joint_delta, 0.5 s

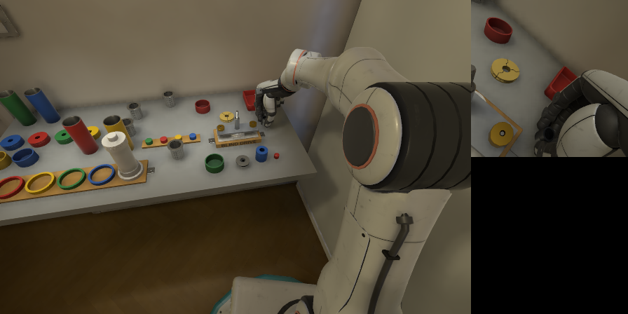R joints -5 16 98 12 38 -44, 699 119 21, 0 0 -100, 91 41 0, 14, tips 22 45 177, 34 82 178, 9 78 178, -14 58 81, -31 58 74. Torso joints 291. Base. Camera 20 164 556, 66 7 -74, 10 -100 0

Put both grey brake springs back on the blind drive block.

R495486496483516513486t501511497i499495498m500496498r500504498l500501499 B500500500
